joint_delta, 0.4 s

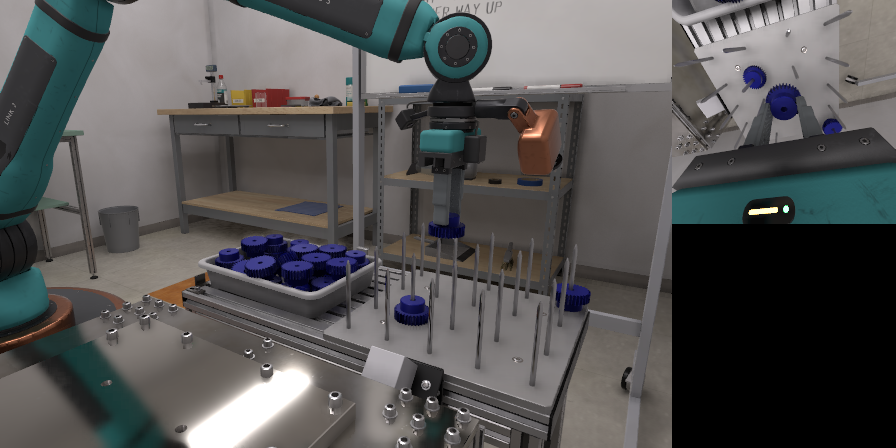R joints -3 31 80 1 69 23, 934 50 148, -1 1 -100, 34 94 0, 34. Camera 960 -615 300, -27 93 -25, 96 28 -1

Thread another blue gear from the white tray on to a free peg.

R514622289497584487492
